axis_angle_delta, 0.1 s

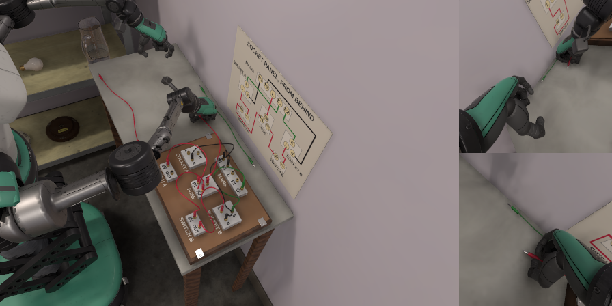R 678 46 -5, 0 7 -100, 98 20 1, 5, tips 18 32 106, 18 61 107, 7 44 74, -10 40 66, -21 39 60. L 603 252 140, -1 1 -100, -91 42 1, 37, tips 15 -11 113, 15 -82 113, 6 -44 75, -10 -40 66, -21 -39 59. Base. Camera 312 -644 900, 35 46 -82, 87 -48 10

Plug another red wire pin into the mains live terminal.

right position: 0.0 0.0 -0.2; gripper: 0.5; thumb: 0.0 0.0 0.1; index: 0.0 0.1 0.1; middle: 0.0 0.0 0.0; ring: 0.0 0.0 0.0; little: 0.0 0.0 0.0
left position: 0.0 0.0 -0.1; gripper: 3.7; thumb: 0.0 0.1 0.0; index: 0.0 0.0 0.0; middle: 0.0 0.1 0.0; ring: 0.0 0.0 -0.1; little: 0.0 0.0 0.0
base: 0.0 0.0 0.0
